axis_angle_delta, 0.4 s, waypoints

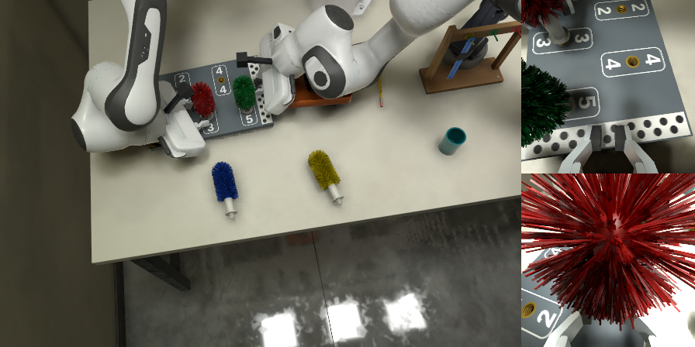R 574 -354 57, -82 26 -52, 30 95 1, 33. L 415 -309 41, 45 -42 -79, -68 -73 0, 14. Camera 826 150 1013, -23 -29 -93, -68 73 -6

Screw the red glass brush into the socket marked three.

right position: 0.0 1.3 0.0; rotation: -0.01 -0.03 1.00 34.0
left position: 0.0 0.1 -0.6; rotation: -0.64 0.52 0.57 0.2; gripper: 1.4
